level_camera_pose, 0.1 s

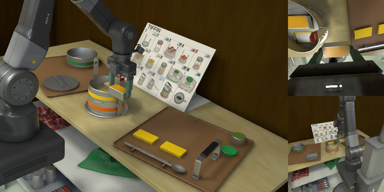R -28 639 1285, 1 100 0, 73 -1 -68, 79. Base. Camera 1552, 5 46 89, 100 -10 0
R493660571501600500573499432079 B500500500

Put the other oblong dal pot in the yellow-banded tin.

R483657579500600500572500430066
